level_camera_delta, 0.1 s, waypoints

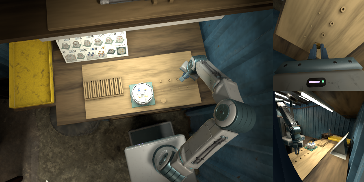R 301 1030 295, 0 100 0, -75 0 66, 12. Base. Camera 1128, 0 98 19, 100 0 0

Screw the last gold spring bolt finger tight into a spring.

R446461482500464500497 B500500500
